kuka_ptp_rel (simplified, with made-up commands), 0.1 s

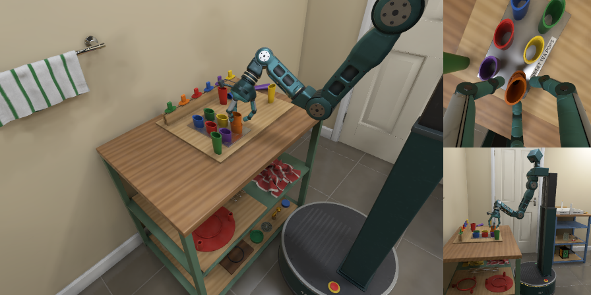R joints -8 17 108 45 -100 114, 491 153 94, 21 12 -97, 0 -99 -13, 51, tips 0 -34 153, 29 17 152, -29 17 152. Torso joints 648. Base. Camera -109 806 679, 56 -52 -65, -71 -70 -6

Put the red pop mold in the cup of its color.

PTP_REL {A1 0.00, A2 0.65, A3 0.93, A4 0.21, A5 -1.10, A6 1.14}
GRIP(50.6)
